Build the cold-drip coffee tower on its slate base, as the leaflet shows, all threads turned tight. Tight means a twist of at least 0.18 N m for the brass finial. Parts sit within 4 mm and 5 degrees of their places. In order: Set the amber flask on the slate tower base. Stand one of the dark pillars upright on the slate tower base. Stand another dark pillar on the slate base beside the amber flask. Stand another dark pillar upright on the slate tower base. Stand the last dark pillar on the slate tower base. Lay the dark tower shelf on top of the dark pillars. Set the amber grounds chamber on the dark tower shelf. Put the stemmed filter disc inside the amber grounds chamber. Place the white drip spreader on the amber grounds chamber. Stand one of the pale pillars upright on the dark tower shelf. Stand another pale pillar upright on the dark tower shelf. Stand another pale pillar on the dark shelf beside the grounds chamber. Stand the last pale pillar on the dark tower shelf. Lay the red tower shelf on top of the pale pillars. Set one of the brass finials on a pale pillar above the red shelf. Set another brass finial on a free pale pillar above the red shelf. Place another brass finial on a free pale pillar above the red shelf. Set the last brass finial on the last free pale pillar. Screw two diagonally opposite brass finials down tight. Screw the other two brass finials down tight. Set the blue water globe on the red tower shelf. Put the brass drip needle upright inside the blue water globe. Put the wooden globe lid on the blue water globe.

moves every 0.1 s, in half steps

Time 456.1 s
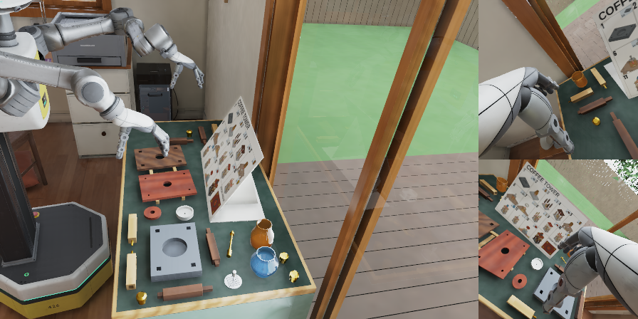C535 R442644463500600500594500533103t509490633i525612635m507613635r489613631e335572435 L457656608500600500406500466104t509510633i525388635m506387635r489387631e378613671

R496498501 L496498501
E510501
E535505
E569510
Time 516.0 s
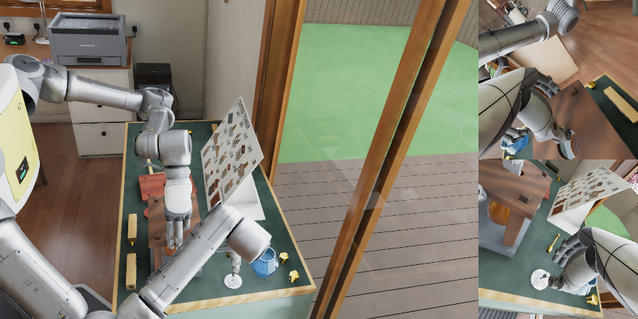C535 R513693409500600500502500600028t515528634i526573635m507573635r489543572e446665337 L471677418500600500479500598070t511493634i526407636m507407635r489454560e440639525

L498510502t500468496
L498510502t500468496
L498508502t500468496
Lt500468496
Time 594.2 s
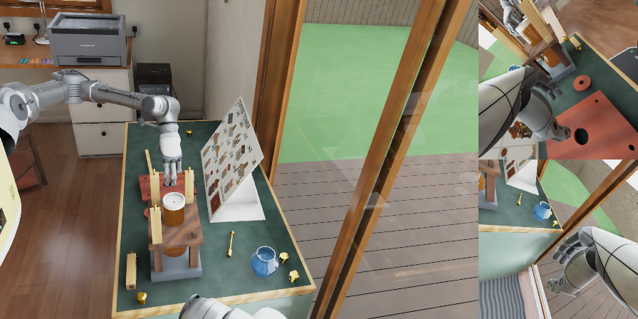C535 R523677342500600500554500584039t514522634i525578636m507578635r489544571e448638259 L454691496500600500469500595065t512490634i526409636m506409635r489456571e364636538

hold
hold
B500500504
B500500516
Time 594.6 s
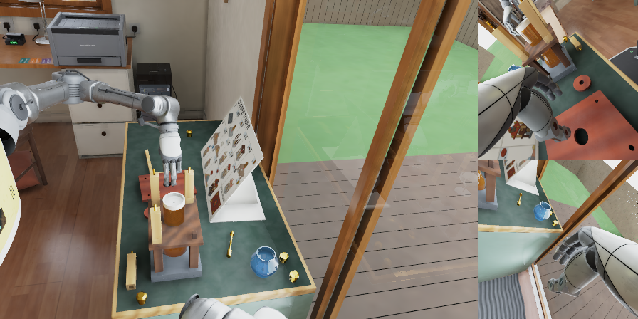C535 R523677343500600500554500584039t514522634i525578636m507578635r489544571e449638259 L454691497500600500469500595065t512490634i526409636m506409635r489456571e364636538

B500500534
B500500550
B500500561
B500501567
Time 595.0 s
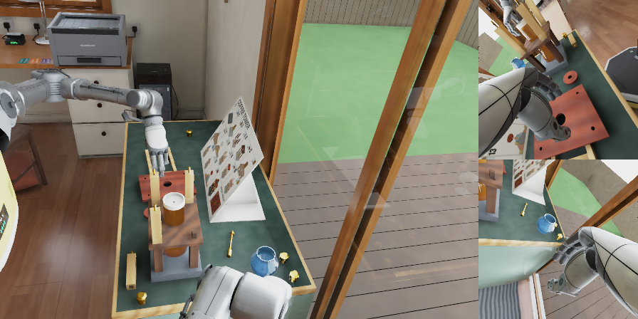C535 R527677365500600500543500591039t514522634i525578636m507578635r489544571e464638273 L438691508500600500456500590065t512490634i526409636m506409635r489456571e344636537

B500501568
B500500562
B500500552
B500500536
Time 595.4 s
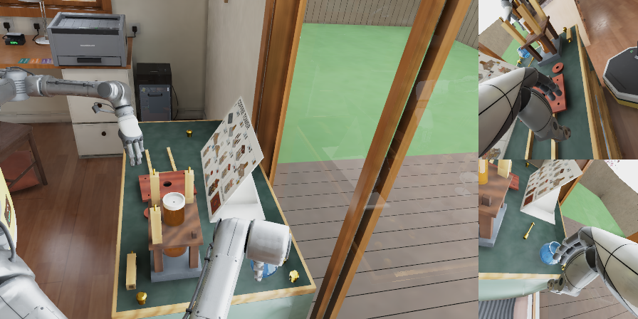C535 R527677396500600500526500597039t514522634i525578636m507578635r489544571e482638294 L414691522500600500441500581065t512490634i526409636m506409635r489456571e316636533

B500500518
hold
hold
hold
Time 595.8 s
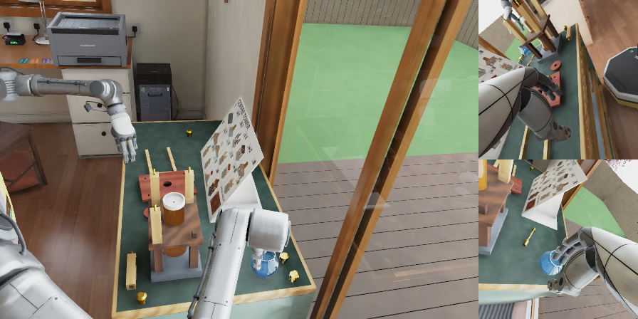C535 R526677401500600500523500597039t514522634i525578636m507578635r489544571e484638298 L410691523500600500439500579065t512490634i526409636m506409635r489456571e311636532

hold
hold
R498496499 L498496499
R498490499e502494504 L498490499e504494500
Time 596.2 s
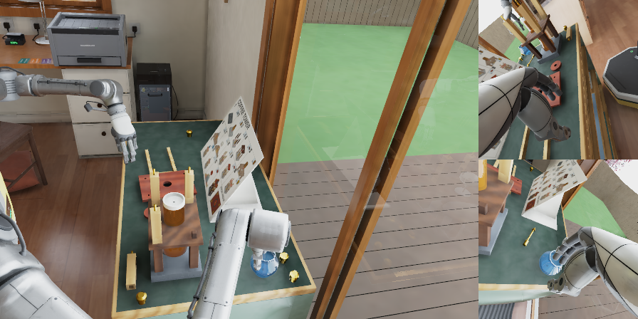C535 R526677401500600500523500597039t514522634i525578636m507578635r489544571e484638298 L410691523500600500439500579065t512490634i526409636m506409635r489456571e311636532

R499480497e502482504 L498480499e504484500
R499468497e502470504 L498468499e504472500
R498458499e502462504 L499458497e504464500
R498448499e504456505 L499448497e504456500
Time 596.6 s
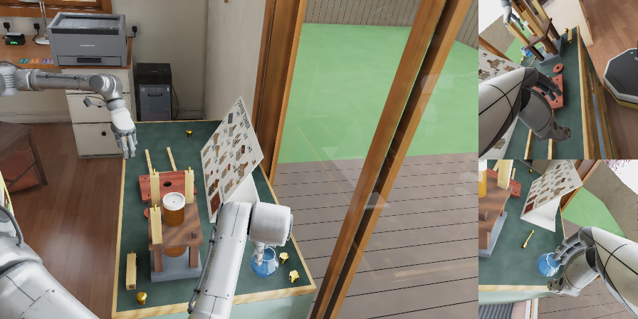C535 R527671401500600500523500597039t514522634i525578636m507578635r489544571e484632298 L410685523500600500439500579065t512490634i526409636m506409635r489456571e311630532

R498446499e502454504 L498446499e503454502
R498450499e502458504 L498450499e504458500
R498456499e502460504 L498456499e504462500
R498460499e502462504 L498460499e504464500
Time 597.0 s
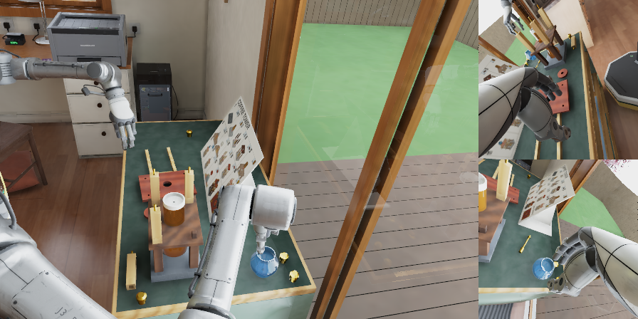C535 R526660401500600500523500597039t514522634i525578636m507578635r489544571e485622298 L410675523500600500439500579065t512490634i526409636m506409635r489456571e311620532

R498462499e502464504 L498460499e504464500
R497462498e500464504 L498460499e504466500
R497454498e502460504 L497454498e504460500
R498458499e502460504 L498458496e504462500
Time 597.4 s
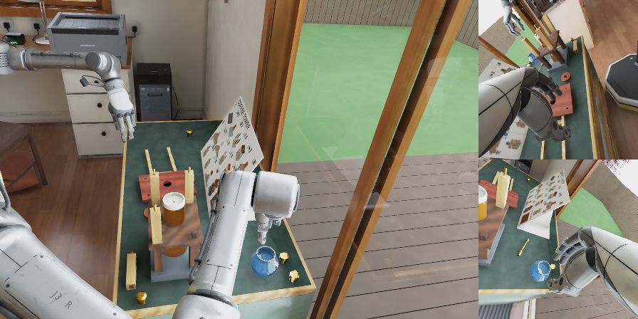C535 R526652401500600500523500597039t514522634i525578636m507578635r489544571e485614298 L410666524500600500439500579065t512490634i526409636m506409635r489456571e311612532

R498458499e501462506 L499458497e504464500
R499458497e501460506 L498458499e504462500
R499454497e502458504 L498456499e504460500
R498456499e502460504 L498456499e504462500
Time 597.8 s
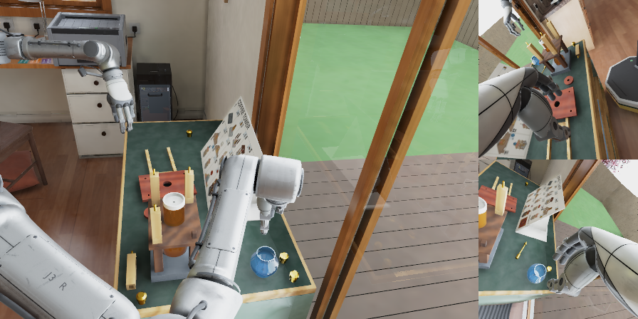C535 R527643401500600500523500597039t514522634i525578636m507578635r489544571e485605298 L410658523500600500439500579065t512490634i526409636m506409635r489456571e311603532

R498458499e501462506 L498458499e504462500
R498456499e501458506 L498456499e504460500
R499454497e502456504 L499454497e504458500
R498454496e502458504 L499454497e504460500
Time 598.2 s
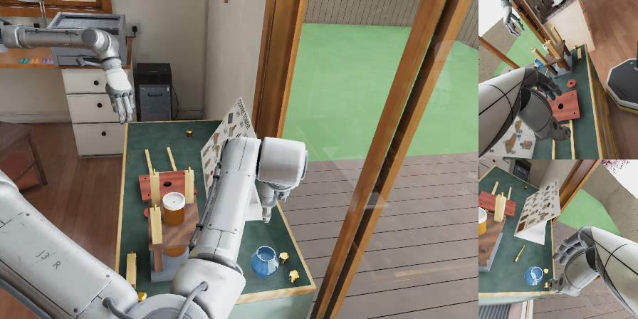C535 R527634401500600500523500597039t514522634i525578636m507578635r489544571e485596298 L410649523500600500439500579065t512490634i526409636m506409635r489456571e311594532

R497460498e502462504 L497458498e504462500
R498466499e501466506 L497466498e504468500
R498476499e500474504 L498478499e506476499
L498488499
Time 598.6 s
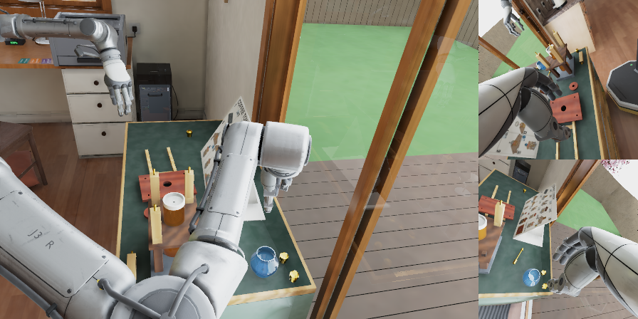C535 R526627401500600500523500597039t514522634i525578636m507578635r489544571e484589298 L410642523500600500439500579065t512490634i526409636m506409635r489456571e311587532

hold
hold
hold
hold
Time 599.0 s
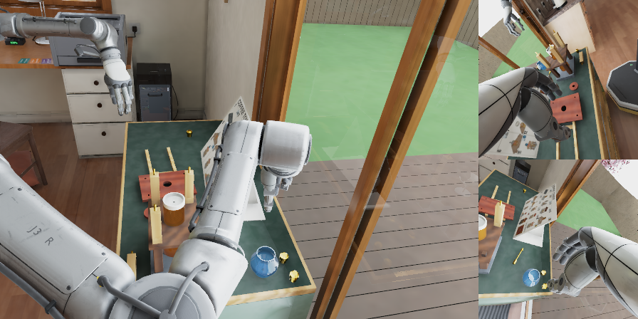C535 R526627401500600500523500597039t514522634i525578636m507578635r489544571e484588298 L410642523500600500439500579065t512490634i526409636m506409635r489456571e311586532

R487490520t500501500 L514514490500502500500
R473482547 L531536477500504500500
R455478576 L552560466500510500500
R438476593500504500500 L567574459500514500500
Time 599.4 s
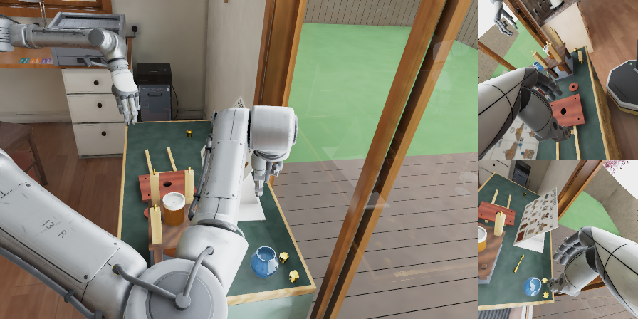C535 R520624412500600500523500597039t514523634i525578636m507578635r489544571e487590304 L418651519499600500443500582065t512490634i526409636m506409635r489456571e318593531

R416482601499516494500 L579588452501518498500
R398490597498530492500 L583592445501520498500
R383506583497542489500 L582594443501520498500
R373520565497550486500 L582594443501522498500
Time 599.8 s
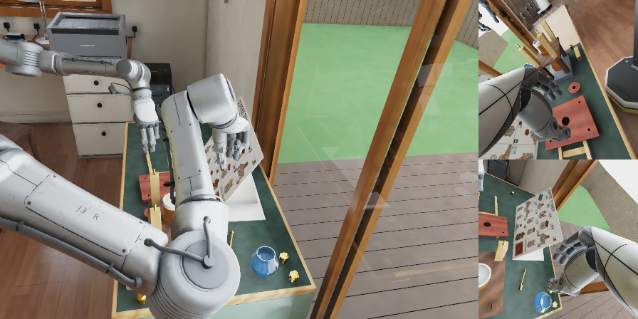C535 R499624432506600497545500589039t514523634i525578636m507578635r489544571e490599323 L435671508499600499455500589065t512490634i526409636m506409635r489456571e338609527

R367536545496558483500 L585596442501522498500
R370546528496560483500 L582592447501518498500
R395546510497550486500 L560570460502512497500
R424538498497536489500 L534546476502508497500
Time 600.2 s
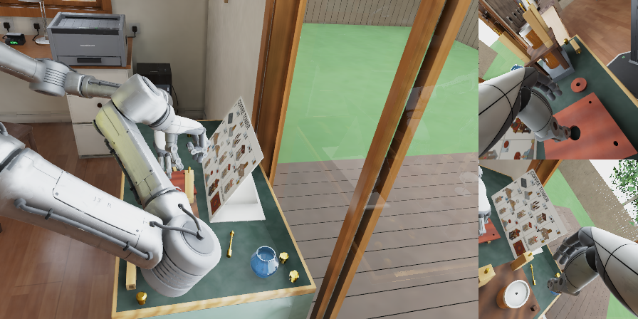C535 R476633437514599492575495566039t514523634i525578636m507578635r489544571e483615347 L450688499500600499466500594065t512490634i526409636m506409635r489456571e359620518

R435532495495528492500e500492557 L519532484
R437532496494526494500e562386567 L519530484501504498500
R436540489494530494500e588304597 L517530487
R437554473495538492500e557288636 L511532493
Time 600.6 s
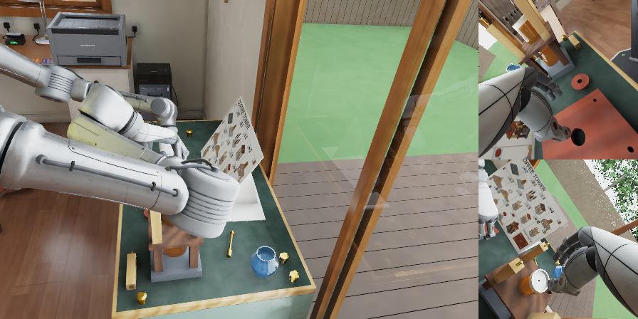C535 R463641435518597487587490549039t514523634i525578636m507578635r489544571e491598362 L454695496500600500468500595065t512490634i526409636m506409635r489456571e365622514

R430562461494542491500e504330660 L504530498
R423572450494542491500e461396659 L498518499501502498500
R418584438494540491500e438460638
R426600433494530494500e436524597
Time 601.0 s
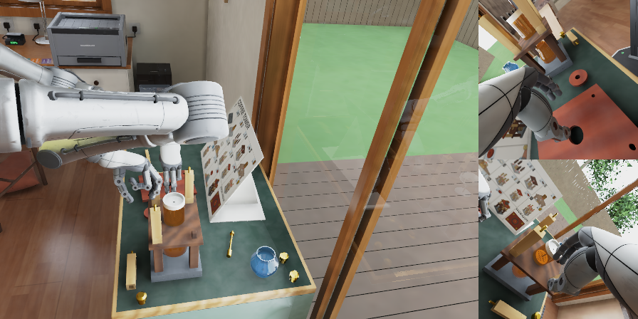C535 R447657425521596481596484524039t514523634i525578636m507578635r489544571e485576394 L454699496501600500469500595065t512490634i526409636m506409635r489456571e367624512

R437612438e446570549
R454624448e458592514
R470632461e461594499
R484624476e471588482
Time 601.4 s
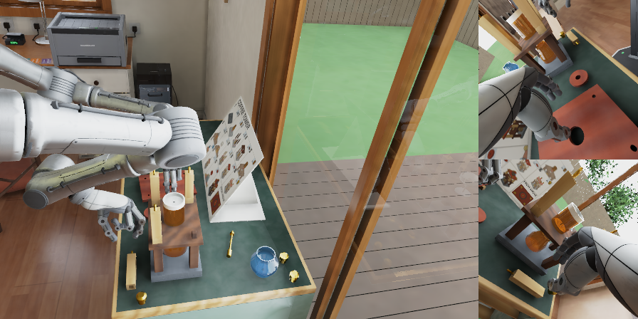C535 R438683416521595478596484521039t514523634i525578636m507578635r489544571e475593401 L455699496501600500469500595065t512490634i526409636m506409635r489456571e367624512

R496606488e482590456
R503582495e492580444
R508558495e497560449
R507532497e499532467
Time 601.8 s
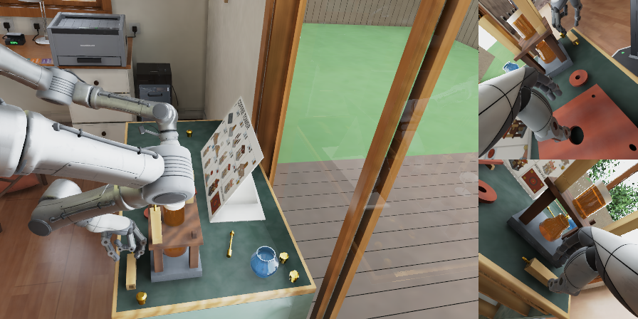C535 R439699415520595477597484521039t514523634i525578636m507578635r489544571e472610392 L454699496501600500469500595065t512490634i526409636m506409635r489456571e367624512

hold
L499498497
hold
R499498497
